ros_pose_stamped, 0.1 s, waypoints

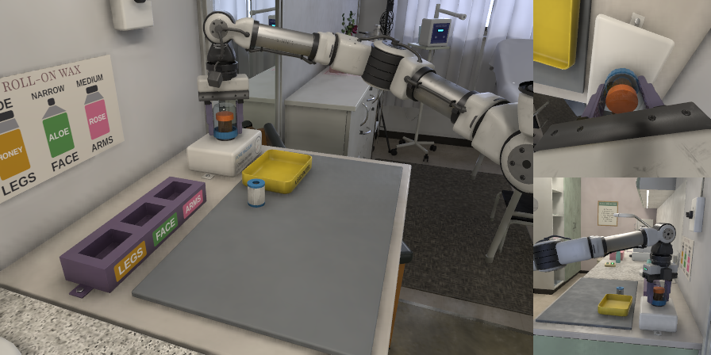R 860 71 83, 0 0 -100, 69 72 0, 55. Base. Camera 240 720 385, 55 -71 -43, -79 -61 0
pose: {position: {x: 0.8600, y: 0.0705, z: 0.0826}, orientation: {x: -0.373, y: -0.928, z: 0.001, w: 0.000}}
gripper: {position: 0.0545}
base: {forward: 0.0000, left: 0.0000, turn_left: 0.000}

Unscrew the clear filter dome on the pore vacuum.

pose: {position: {x: 0.8593, y: 0.0715, z: 0.0807}, orientation: {x: -0.132, y: -0.991, z: 0.001, w: 0.000}}
gripper: {position: 0.0446}
base: {forward: 0.0004, left: -0.0006, turn_left: 0.000}
